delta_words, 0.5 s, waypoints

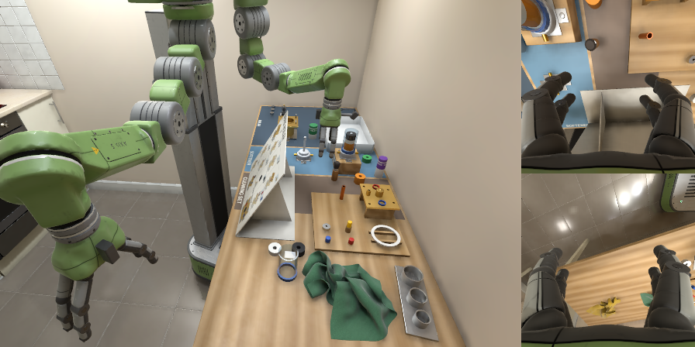R -263 430 262, 0 100 0, 41 0 91, 126, tips 18 -74 147, 18 74 147, -18 74 147, -18 -74 147. L 231 501 859, 0 100 0, -19 0 -98, 106, tips 18 61 147, 18 -61 147, -18 -61 147, -18 60 147. Base. Camera 683, -1 59 81, 100 2 0

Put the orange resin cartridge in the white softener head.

R right 0 tipaway 0 L right 58 up 20 away 13 ccw 22 close 32t500487500i500521500m500521500r500479500 B500500500
